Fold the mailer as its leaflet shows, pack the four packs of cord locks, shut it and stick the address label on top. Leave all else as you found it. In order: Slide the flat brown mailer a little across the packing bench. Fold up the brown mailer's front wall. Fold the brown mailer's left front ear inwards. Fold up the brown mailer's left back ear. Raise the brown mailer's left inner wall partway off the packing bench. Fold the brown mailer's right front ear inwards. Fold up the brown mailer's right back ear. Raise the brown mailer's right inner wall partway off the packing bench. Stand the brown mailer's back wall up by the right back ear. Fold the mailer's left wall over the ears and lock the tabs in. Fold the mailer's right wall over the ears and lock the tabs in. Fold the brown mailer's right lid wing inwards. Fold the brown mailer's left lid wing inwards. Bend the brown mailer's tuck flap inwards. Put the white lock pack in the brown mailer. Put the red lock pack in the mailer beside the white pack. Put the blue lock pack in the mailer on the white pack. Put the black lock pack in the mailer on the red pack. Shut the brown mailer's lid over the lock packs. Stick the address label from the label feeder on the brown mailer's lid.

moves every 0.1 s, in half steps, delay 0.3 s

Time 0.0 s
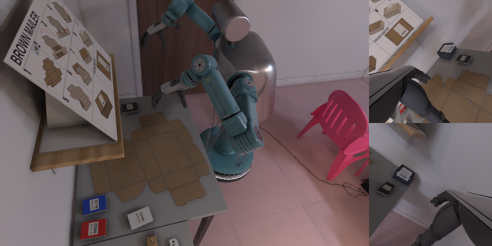C547 R478643513500600500400500495096t515488623i521606624m504606625e511612585 L501647412500600500600500505096t515512623i521394624m504394625e566638366

hold
B501504505
B502514516
B503527531
B504539546
B505549558
B506555565
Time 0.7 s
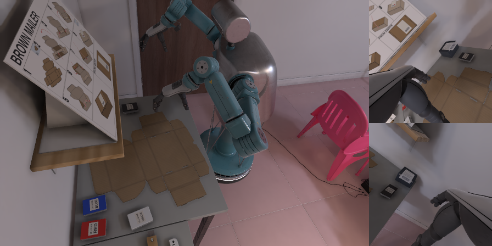C547 R477643505500600499400500491096t515488623i521606624m504606625e509612581 L504647405500600500600500509096t515512623i521394624m504394625e568638363

B506558568
B506557567
B505553563
B504546555
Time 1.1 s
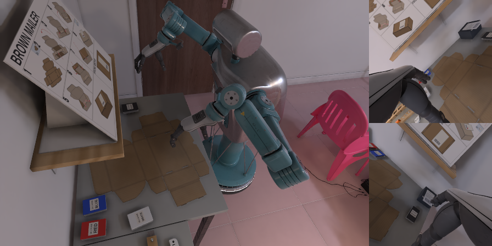C547 R478644457500600500404500473096t515488623i521606624m504606625e497612542 L523647364500600500596500527096t515512623i521394624m504394625e592638337

B504537544
B503525530
B502512514
hold
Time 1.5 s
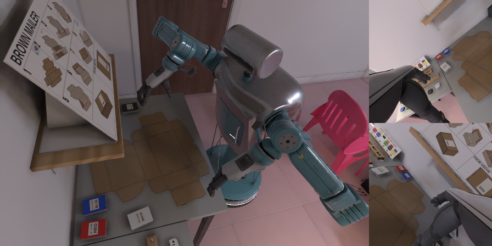C547 R489643411500600500410500456096t515488623i521606624m504606625e491612495 L550647327500600500590500544096t515512623i521394624m504394625e625638313

hold
hold
hold
hold
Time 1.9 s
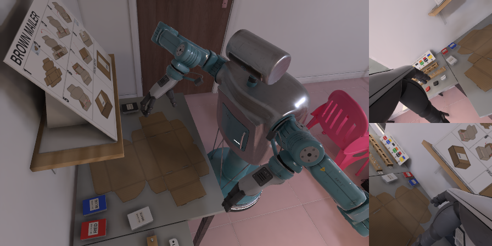C547 R492643401500600500412500453096t515488623i521606624m504606625e491612481 L557647320500600500588500547096t515512623i521394624m504394625e635638307

hold
R500498500 L500498500
R502490501e501498498 L502490501e498494499
R503476502e503488500 L503476502e497486500
R503464502499500502500e507478500 L503464502499500502500e496474502
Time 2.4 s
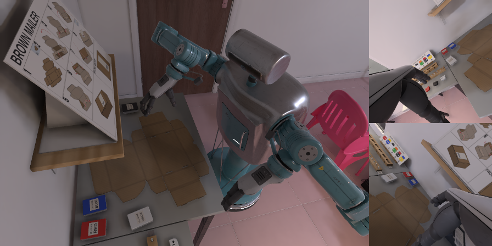C547 R492643402500600500412500453096t515488623i521606624m504606625e491612482 L556647321500600500588500547096t515512623i521394624m504394625e634638307

R504452501e511470498 L503456502e492470501
R502458501e510474497 L502458501e490474500
R498464499e508474499 L498464499e493474503
R500462500e512468501 L500462500e498468506
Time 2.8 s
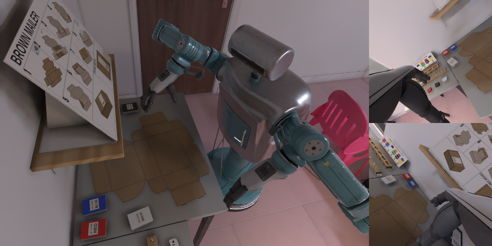C547 R493637402499600499412499453096t515488623i521606624m504606625e492609481 L557641321499600500588501547096t515512623i521394624m504394625e634635307

R502458501e513462502 L502458501e499464504
R500458500e512462504 L500458500e499462504
R498456499e515460503 L498456499e498462506
R500462500e513464502 L500462500e498466506
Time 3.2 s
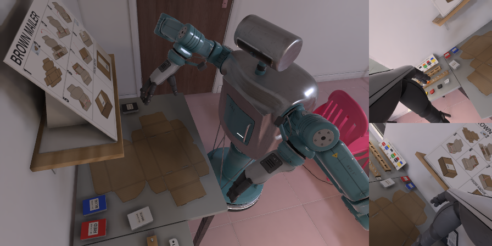C547 R493628402499600499412499452096t515488623i521606624m504606625e494603481 L557632321499600500588501547096t515512623i521394624m504394625e632629308

R500466500e510468503 L500466500e499468504
R500466500e510468503 L498466499e501468506
R500460500e512464501 L498460499e496466505
R498460499e512462501 L500460500e496466505
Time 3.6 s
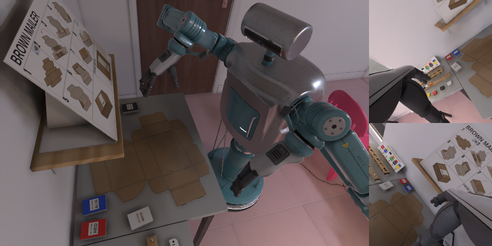C547 R493620402500600500412499453096t515488623i521606624m504606625e497594482 L557624321499600500588501547096t515512623i521394624m504394625e632621309

R498460499e512460501 L500460500e498464506
R498458499e513458502 L498458499e495462506
R498460499e512460501 L498458499e494466505
R497466500e509464501 L498464499e495468506
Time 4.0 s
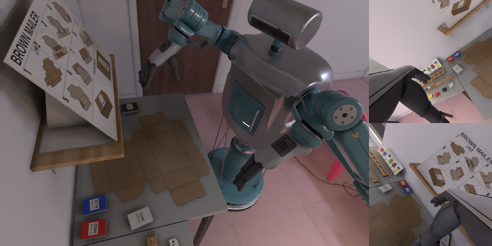C547 R493611402499600499412499452096t515488623i521606624m504606625e499587482 L557615321499600500588501547096t515512623i521394624m504394625e631613310

R497474500501500498500e508468503 L497474500e501472506
R498486499 L498486499501500498500e498486503
L498498499e492500501
hold
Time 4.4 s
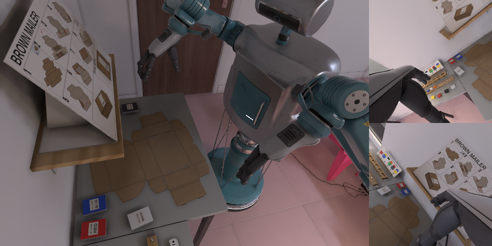C547 R492603402500600500412499453096t515488623i521606624m504606625e502578483 L557607321499600500588501547096t515512623i521394624m504394625e630606311

L498498499
hold
R500498500
E496507
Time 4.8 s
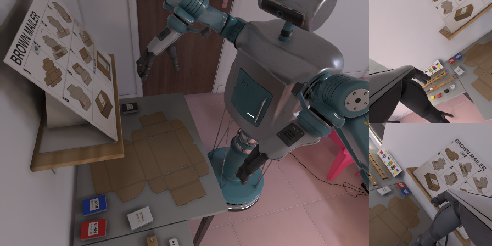C547 R492603401500600500412500453096t515488623i521606624m504606625e502576483 L556607320500600500588499547096t515512623i521394624m504394625e630605311

E482530
E464560
E449585
E445591
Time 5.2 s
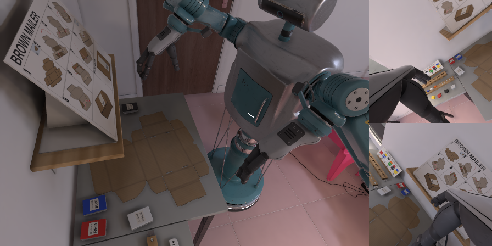C547 R492602401500600500412500453096t515488623i521606624m504606625e503576483 L556606320500600500588500547096t515512623i521394624m504394625e629605311

E455574
hold
hold
hold
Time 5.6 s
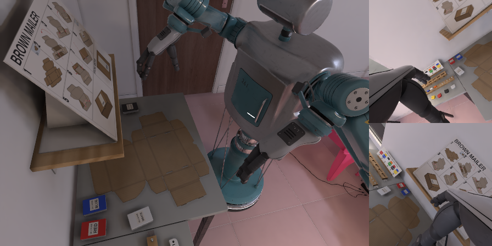C547 R492602401500600500412500453096t515488623i521606624m504606625e503576483 L556606320500600500588500547096t515512623i521394624m504394625e629605311

hold
hold
hold
hold
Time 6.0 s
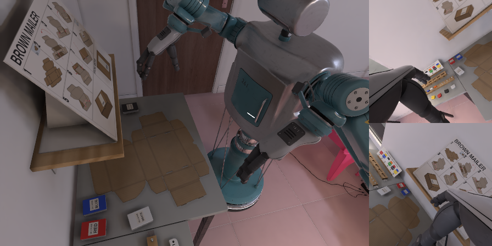C547 R492602401500600500412500453096t515488623i521606624m504606625e503576483 L556606320500600500588500547096t515512623i521394624m504394625e629605311

hold
R503506499499500497500
R506516494495498492500
R509528486490496486500
R516540480487494478500
R523550477482492472500
R531558473479494465500
R536564471475496457500
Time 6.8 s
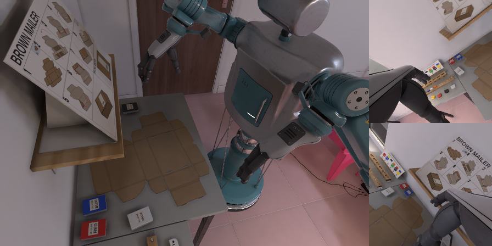C547 R494605400506600496413503451096t515488623i521606624m504606625e501579483 L556606320500600500588500547096t515512623i521394624m504394625e629605311

R544564471471496451500e485568524
R550562473469498444500
R555556477467504439500
R554548481465508432500
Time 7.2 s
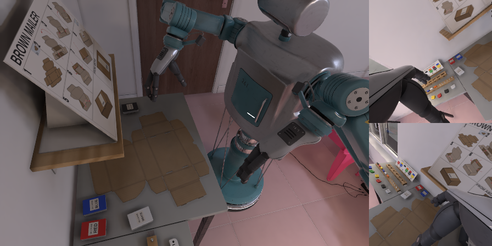C547 R501617394531594483418517446096t515488623i521606624m504606625e498591485 L556606320500600500588500547096t515512623i521394624m504394625e629605311

R550538486464512428500e503592544
R541528493464518423500e512590549
R532520501465524419500e519590554
R518514509468528418500
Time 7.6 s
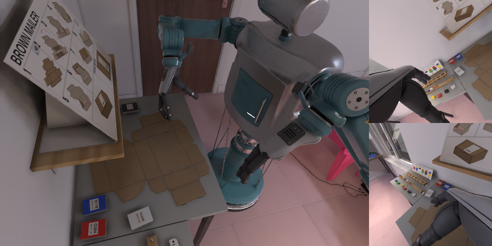C547 R514628388566565462429538441096t515488623i521606624m504606625e496609492 L556606320500600500588500547096t515512623i521394624m504394625e630605311

R500512517470532419500
R485512524472536418500
R471518534476540419500
R459526543479542422500
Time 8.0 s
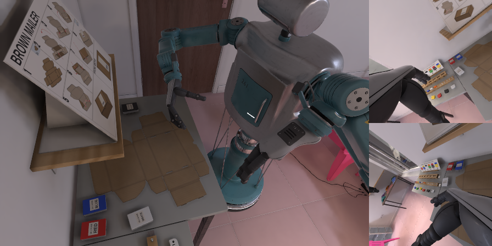C547 R521631387579508440448559439096t515488623i521606624m504606625e500627503 L556606320500600500588500547096t515512623i521394624m504394625e629605311

R453534549482544426500
R450542556485544429500
R450550563488544434500
R452556568490544439500
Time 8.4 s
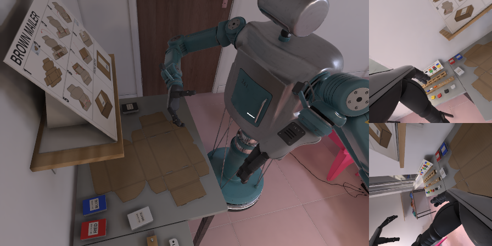C547 R514632393548456424469573439096t515488623i521606624m504606625e509642516 L556606320500600500588500547096t515512623i521394624m504394625e629605311

R459558568492542446500
R465558568494540453500
R472556566496536458500
R476552560498532463500
